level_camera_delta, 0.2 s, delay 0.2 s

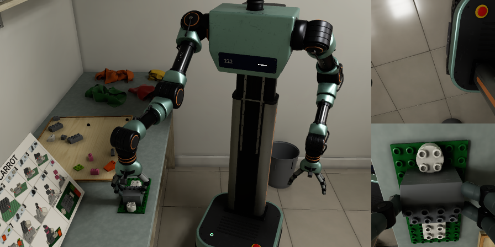R -204 818 990, -2 99 14, -100 -2 4, 57, tips 0 -38 145, 12 36 146, -12 36 146. L 530 1043 1276, 0 100 1, -92 0 38, 126, tips 0 75 145, 12 -74 147, -12 -74 147. Base. Camera 1681, -1 49 87, 100 2 0

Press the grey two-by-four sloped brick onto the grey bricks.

R500500500500500500511t500493500i500507500m500507500 L500500500 B500500500
